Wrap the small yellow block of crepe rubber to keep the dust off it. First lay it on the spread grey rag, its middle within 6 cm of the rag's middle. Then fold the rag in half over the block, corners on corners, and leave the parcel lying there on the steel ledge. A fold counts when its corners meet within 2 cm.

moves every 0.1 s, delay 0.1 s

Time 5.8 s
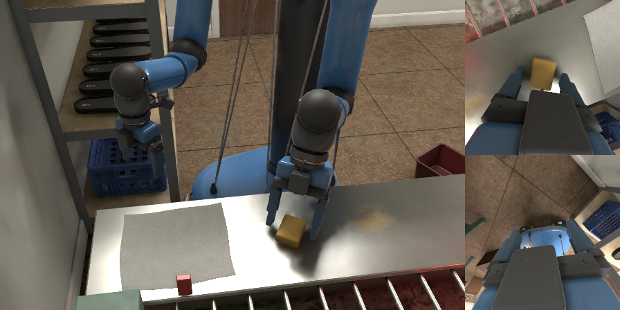C540 R445681453500600500421500561094e469646525 L526667390483591461408500540075e560653478

L500500500500500500460
L500500500500500500460
L500500500500500500460
hold
L500500500500500500464
hold
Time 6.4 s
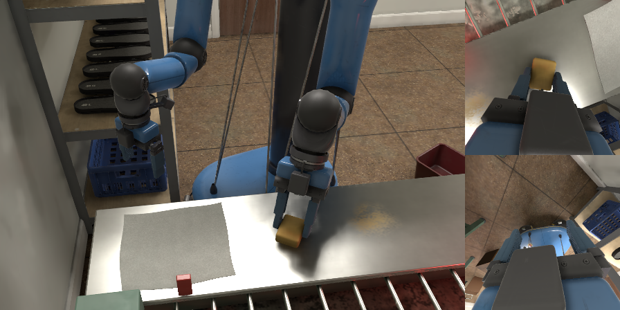C540 R445681453500600500421500561094e469646525 L526667390483591461408500540044e560653479

hold
hold
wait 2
L497490500
L493480500
L485477499500499500500
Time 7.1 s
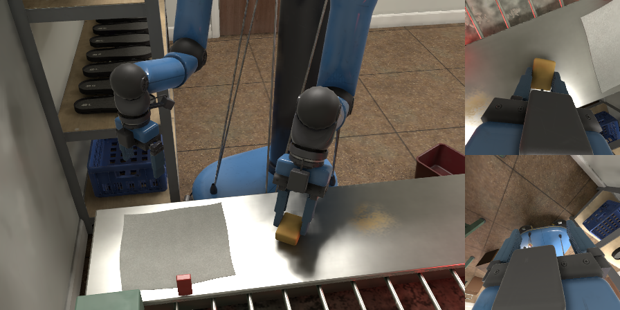C540 R445681453500600500421500561094e469646525 L525664390483591461408500540041e560653478

L478479498500497500500
L473486497500492500500
L469494497500487500500
L465499497500484500500
L461501496500483501500
